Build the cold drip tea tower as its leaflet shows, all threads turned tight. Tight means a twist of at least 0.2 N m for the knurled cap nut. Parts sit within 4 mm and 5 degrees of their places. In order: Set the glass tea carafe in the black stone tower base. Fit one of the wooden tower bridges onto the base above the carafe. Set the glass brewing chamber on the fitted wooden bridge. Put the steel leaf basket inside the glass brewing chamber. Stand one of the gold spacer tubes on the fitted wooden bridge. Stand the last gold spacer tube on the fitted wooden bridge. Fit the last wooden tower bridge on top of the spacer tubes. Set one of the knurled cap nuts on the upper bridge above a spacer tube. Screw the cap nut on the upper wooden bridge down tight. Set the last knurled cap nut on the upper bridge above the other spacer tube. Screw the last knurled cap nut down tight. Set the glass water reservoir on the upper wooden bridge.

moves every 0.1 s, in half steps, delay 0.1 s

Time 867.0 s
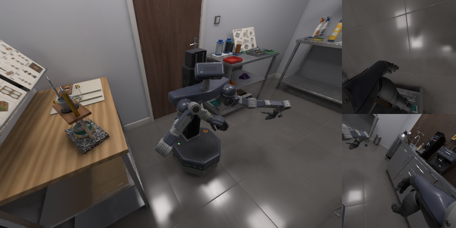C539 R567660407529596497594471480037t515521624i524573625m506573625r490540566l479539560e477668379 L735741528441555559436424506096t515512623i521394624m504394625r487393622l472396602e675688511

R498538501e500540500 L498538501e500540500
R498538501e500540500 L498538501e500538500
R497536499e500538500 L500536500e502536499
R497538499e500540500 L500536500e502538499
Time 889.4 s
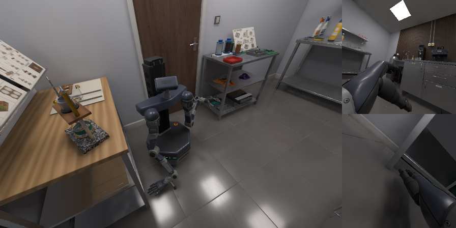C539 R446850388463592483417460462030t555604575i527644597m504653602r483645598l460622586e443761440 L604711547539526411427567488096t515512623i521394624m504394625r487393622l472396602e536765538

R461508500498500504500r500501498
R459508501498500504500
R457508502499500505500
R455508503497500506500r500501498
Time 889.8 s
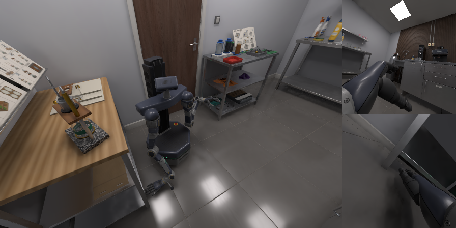C539 R437852388460590482418457462030t556603574i527644597m504653602r483644599l460623585e440761443 L604711547539526411427567488096t515512623i521394624m504394625r487393622l472396602e536765538

R456506505496500505500
R456506505496500505500
R456504505497500506500
R458504504498500508500r499503497
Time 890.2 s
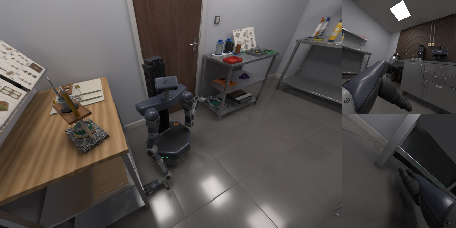C539 R427854389457588480420452464030t556603574i527644597m504653602r483643601l460623585e438762445 L604711547539526411427567488096t515512623i521394624m504394625r487393622l472396602e536765538

R458504504496502509500
R458502504494500510500r499503496
R456502505494500510500
R456504505494500510500r500500499
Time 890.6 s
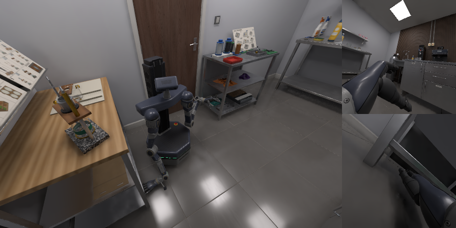C539 R418854390450584477424445465030t556603574i527644597m504653602r482646597l460623585e439762444 L604711547539526411427567488096t515512623i521394624m504394625r487393622l472396602e536765539

R457502502494500510500r500499501
R458500504
R456500505499500503500
R456500505
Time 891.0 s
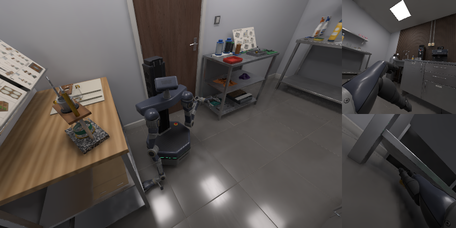C539 R408855391446580475427440467030t556603574i527644597m504653602r482645597l460623585e439762444 L604711547539526411427567488096t515512623i521394624m504394625r487393622l472396602e536765538

R456500505
R456500505
R455498503
R455498503
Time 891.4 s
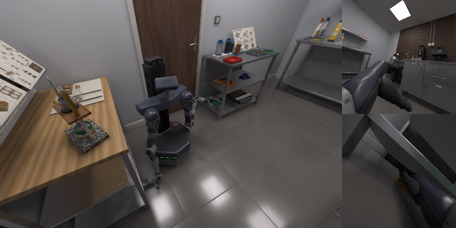C539 R398855392445580475427440466030t556603574i527644597m504653602r482645598l460623585e434762447 L604711547539526411427567488096t515512623i521394624m504394625r487393622l472396602e536765538

R458498504
R463498503
R470500504
R476498503
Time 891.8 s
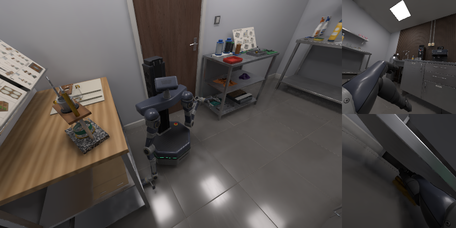C539 R389855393445580475427440466030t556603574i527644597m504653602r482645598l460623585e430761448 L604711547539526411427567488096t515512623i521394624m504394625r487393622l472396602e536765538

R478498502
R478500502
R478498502
R478498502
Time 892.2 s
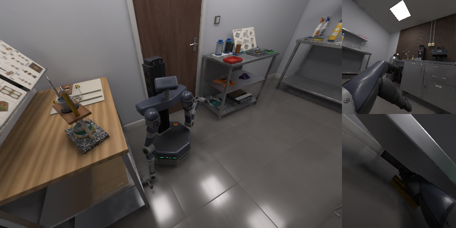C539 R384855394445580475428440466030t556603574i527644597m504653602r482645598l460623585e429761448 L604711547539526411427567488096t515512623i521394624m504394625r487393622l472396602e536765538

R478500502
R482500501
hold
hold
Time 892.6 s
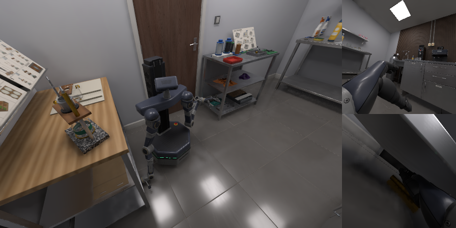C539 R380855394445580475427440466030t556603574i527644597m504653602r482645598l460623585e428760448 L604711547539526411427567488096t515512623i521394624m504394625r487393622l472396602e536765538

hold
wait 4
R501498502
R500496500
R500496500
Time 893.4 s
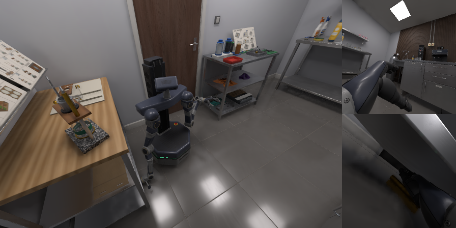C539 R380854395445580475427440467030t556603574i527644597m504653602r482645598l460623585e427760449 L604711547539526411427567488096t515512623i521394624m504394625r487393622l472396602e536765538

R500498500498500501500
hold
hold
Ri500499500
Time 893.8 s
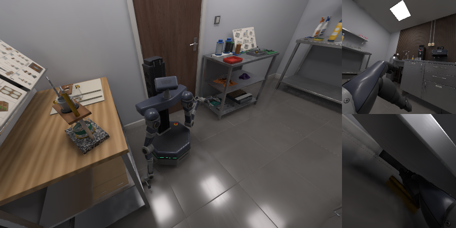C539 R380854395445579475428439467030t556603574i527644597m504653602r482645598l460623585e427761449 L604711547539526411427567488096t515512623i521394624m504394625r487393622l472396602e536765538

Rt501500501i499492507m500497504r500499501
Rt504498502i498470516m500479514r501489509l500497504
Rt507495502i497452511m500453517r503466517l503482512
Rt503496503i498452499m500443505r504446510l506461512
Rt503496503i499470493m500457494r503451498l507454502
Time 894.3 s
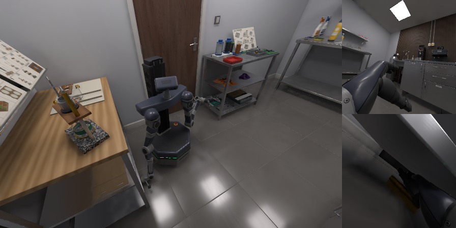C539 R380854395445579475428439467000t562600576i524601612m504616619r484619613l462610595e427761449 L604711547539526411427567488096t515512623i521394624m504394625r487393622l472396602e536765538

Rt502498502l504470495
Ri500496498m500493496
Rt502498501r500496498l500496497
R502500499t501498501l500497498
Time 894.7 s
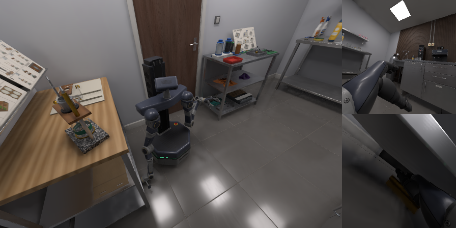C539 R380854395445579475428439467000t564597579i523581605m504585611r487581607l468571593e427761449 L604711547539526411427567488096t515512623i521394624m504394625r487393622l472396602e536765538

R511500498
R518502499502500499500
R522502498
R524500497
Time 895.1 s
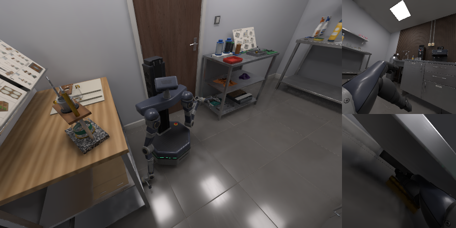C539 R383854394445580475428440467000t564596580i523581605m504585611r487578606l468569591e428761449 L604711547539526411427567488096t515512623i521394624m504394625r487393622l472396602e536765538

R527500498499502498500m501498501e503500494
R527500498
R524500497
R524502497m500497500
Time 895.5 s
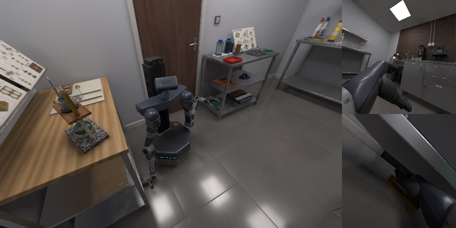C539 R388854394445580475427440468000t564595580i523581605m505586612r486578606l468569591e429761448 L604711547539526411427567488096t515512623i521394624m504394625r487393622l472396602e536765538

R526502496
R527502498m500496499
R525502499
R522502498
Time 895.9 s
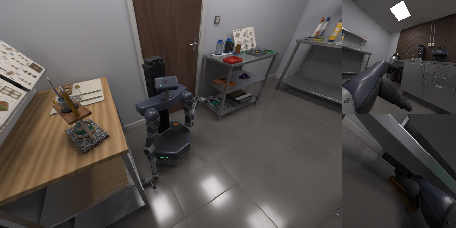C539 R394854393445580475427440468000t564595580i523581605m505586611r486578606l468569591e432761447 L604711547539526411427567488096t515512623i521394624m504394625r487393622l472396602e536765538

Rm500496499
hold
hold
Rm500496500
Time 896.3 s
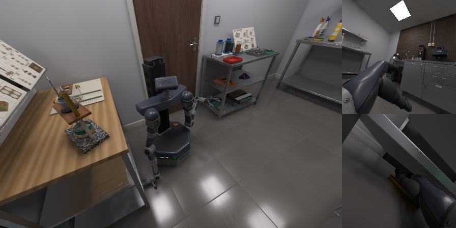C539 R396854393445580475427440468000t564595580i523581605m505585611r486578606l468569591e432761447 L604711547539526411427567488096t515512623i521394624m504394625r487393622l472396602e536765538

hold
hold
Rm500496500
hold
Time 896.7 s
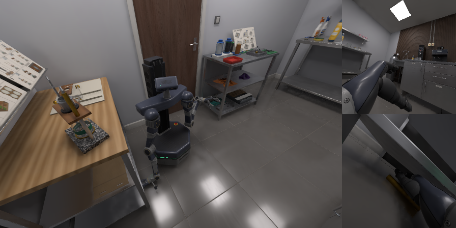C539 R396854393445580475427440468000t564595580i523581605m505585611r486578606l468569591e432761447 L604711547539526411427567488096t515512623i521394624m504394625r487393622l472396602e536765538

hold
Rm500495500
hold
hold
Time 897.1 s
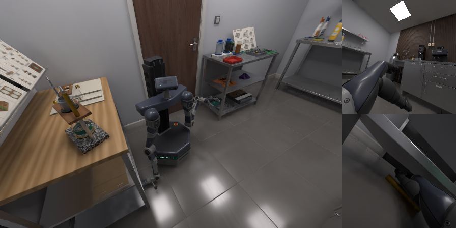C539 R396854393445580475427440468000t564595580i523581605m505584611r486578606l468569591e432761447 L604711547539526411427567488096t515512623i521394624m504394625r487393622l472396602e536765538

R513502499
R527502498
R534502499
R532504500502498499500m501496499
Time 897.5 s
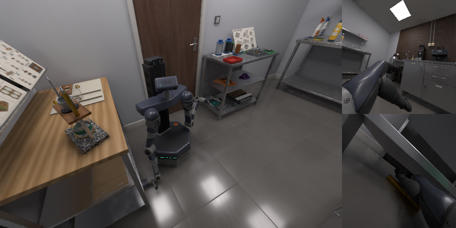C539 R399854392445580475427440468000t564595580i523581605m505584611r486578606l468569591e434761446 L604711547539526411427567488096t515512623i521394624m504394625r487393622l472396602e536765538

R534504499501498497500
R534502499501498495500
R534502499505500492500
R532500500506500490500
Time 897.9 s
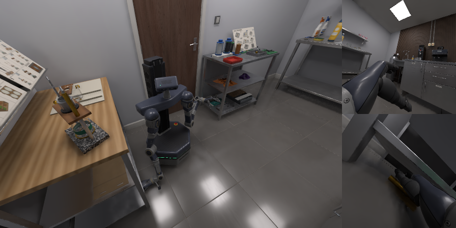C539 R406854392447581476426441466000t564595580i523581605m505584611r486578606l468569591e435762446 L604711547539526411427567488096t515512623i521394624m504394625r487393622l472396602e536765538

R531498498505500488500
R531498498505500485500
R531498498507498484500
R531496498507498484500m500496500
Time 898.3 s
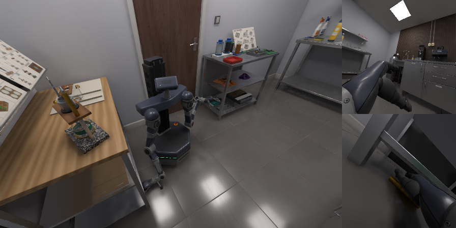C539 R413853391454586479421450464000t564595580i523581605m505584611r486578606l468569591e431762451 L604711547539526411427567488096t515512623i521394624m504394625r487393622l472396602e536765538

R533496497505500485500
R533498497506500487500m499497500
R531498498506500487500
R531498501507500484500m500498500
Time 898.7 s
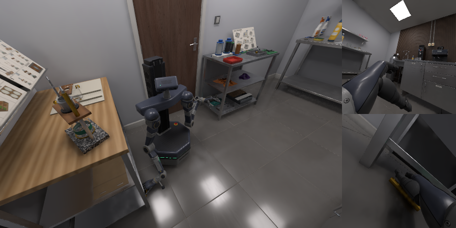C539 R421852391463591483417459462000t564595580i523581605m505583611r486578606l468569591e429762454 L604711547539526411427567488096t515512623i521394624m504394625r487393622l472396602e536765538

R531496501507500484500m500499500
R531496498505500485500e493498504
R530496496505498485500
R530496496508498486500
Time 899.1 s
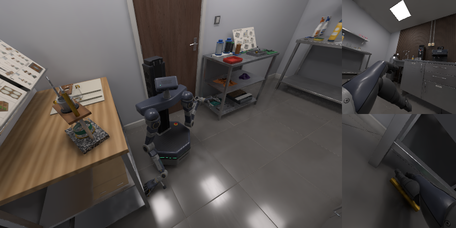C539 R428851390473596487413471461000t564595580i523581605m504582611r486578606l468569591e428762456 L604711547539526411427567488096t515512623i521394624m504394625r487393622l472396602e536765538

R531496498506500487500m501500500
R531496498506500487500
R528496497506500487500m501501501
R527496498506500487500
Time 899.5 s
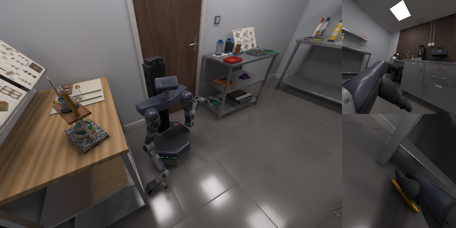C539 R435850390483598493411482459000t564595580i523581605m505583611r486578606l468569591e428762457 L604711547539526411427567488096t515512623i521394624m504394625r487393622l472396602e536765538

R524496497505500488500
R520498498502500492500
R515498498503500494500m499500500
R515498498503500494500
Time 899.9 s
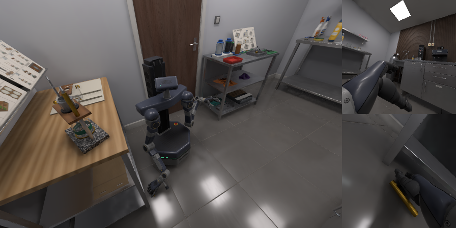C539 R440850389490599495410489459000t564595580i523581605m505584611r486578606l468569591e429762457 L604711547539526411427567488096t515512623i521394624m504394625r487393622l472396602e536765538

R515498498503500494500
R515498498503500494500
R509498499
hold
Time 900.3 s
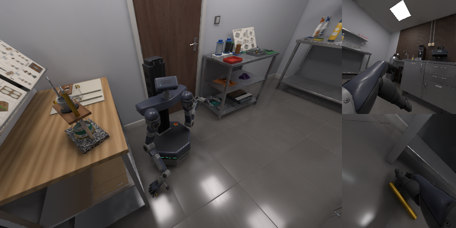C539 R444849389495600498409495458000t564595580i523581605m504584611r486578606l468569591e429762457 L604711547539526411427567488096t515512623i521394624m504394625r487393622l472396602e536765538

R500500500
hold
hold
Rm501500500
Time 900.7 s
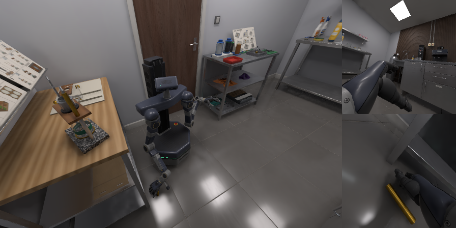C539 R444849389495600498409495458000t564595580i523581605m504584611r486578606l468569591e429762457 L604711547539526411427567488096t515512623i521394624m504394625r487393622l472396602e536765538

hold
hold
hold
hold
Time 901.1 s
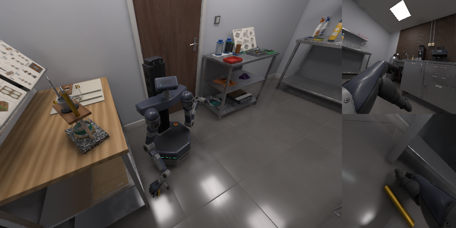C539 R444849389495600498409495458000t564595580i523581605m505584611r486578606l468569591e429762457 L604711547539526411427567488096t515512623i521394624m504394625r487393622l472396602e536765538

hold
hold
R500486500499502498500
R503474501499504498500m499500500
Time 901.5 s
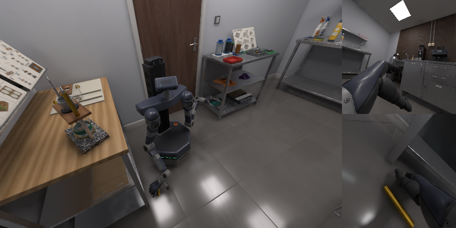C539 R444849389495600498409495459000t564595580i523581605m505584611r486578606l468569591e429762457 L604711547539526411427567488096t515512623i521394624m504394625r487393622l472396602e536765538

R504470502502512499500
R506472503502520499500
R512470505502528496500
R512466505501534495500
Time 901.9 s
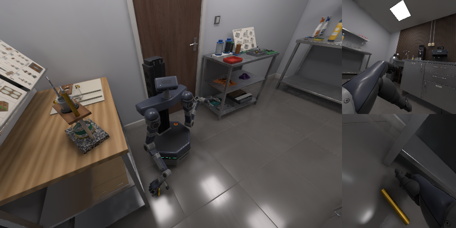C539 R445843390496600499405496469000t564595580i523581605m504584611r486578606l468569591e431763457 L604711547539526411427567488096t515512623i521394624m504394625r487393622l472396602e536765538

R512464505500534496500
R514466504501532497500
R515474505501524497500
R513480506501516497500
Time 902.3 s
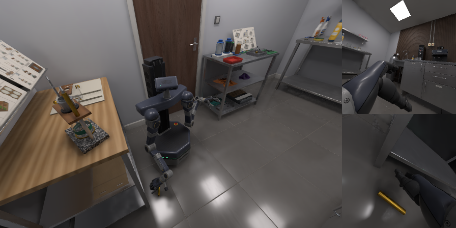C539 R448835391499600500400499494000t564595580i523581605m504584611r486578606l468569591e433763454 L604711547539526411427567488096t515512623i521394624m504394625r487393622l472396602e536765538

R506488503
hold
hold
hold
R500500500
